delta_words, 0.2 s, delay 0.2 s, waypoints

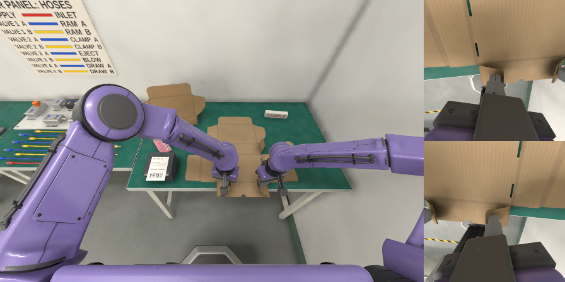R 212 647 283, -7 100 0, 97 7 25, 0. L 57 648 285, 7 100 0, 96 -7 -27, 0. Base. Head 0 52. Camera 699, 0 79 62, 100 0 0

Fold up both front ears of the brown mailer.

R up 15 near 38 tipaway 6 ccw 54 tipright 6 L right 17 up 17 away 64 tipaway 2 cw 53 tipleft 4 open 40 B500500500 E500499
